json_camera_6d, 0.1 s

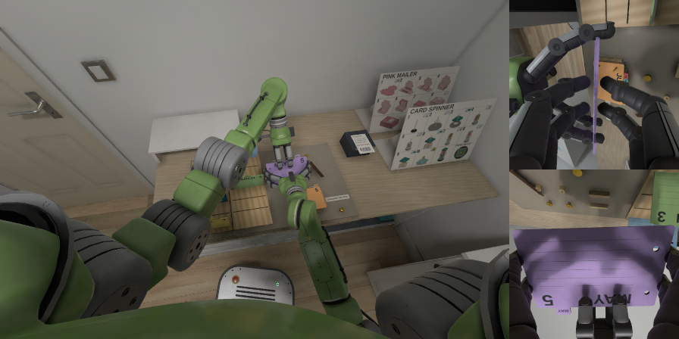R 124 5 768, -2 -46 89, -98 18 7, 126, tips 18 -81 142, 18 81 141, -18 81 141, -18 -81 141. L 109 -19 741, 19 86 48, -3 -48 87, 10, tips 18 14 146, 18 -12 146, -18 -13 146, -18 13 146. Base. Camera 854, 0 -52 -86
{"right": {"position": [0.124, 0.005, 0.768], "rotation": [0.188, 0.870, 0.456, -0.982, 0.178, 0.067], "gripper": 0.126, "thumb": [0.018, -0.081, 0.142], "index": [0.018, 0.081, 0.141], "middle": [-0.018, 0.081, 0.141], "ring": [-0.018, -0.081, 0.141]}, "left": {"position": [0.109, -0.019, 0.741], "rotation": [-0.981, 0.184, 0.068, -0.030, -0.483, 0.875], "gripper": 0.010, "thumb": [0.018, 0.014, 0.146], "index": [0.018, -0.012, 0.146], "middle": [-0.018, -0.013, 0.146], "ring": [-0.018, 0.013, 0.146]}, "base": [0.000, 0.000, 0.000]}

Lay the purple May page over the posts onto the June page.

{"right": {"position": [0.124, 0.005, 0.767], "rotation": [0.188, 0.870, 0.455, -0.982, 0.177, 0.067], "gripper": 0.126, "thumb": [0.018, -0.060, 0.148], "index": [0.018, 0.046, 0.150], "middle": [-0.018, 0.046, 0.150], "ring": [-0.018, -0.046, 0.150]}, "left": {"position": [0.109, -0.019, 0.741], "rotation": [-0.980, 0.184, 0.068, -0.030, -0.484, 0.875], "gripper": 0.015, "thumb": [0.018, 0.015, 0.146], "index": [0.018, -0.015, 0.146], "middle": [-0.018, -0.016, 0.146], "ring": [-0.018, 0.017, 0.146]}, "base": [0.000, 0.000, 0.000]}
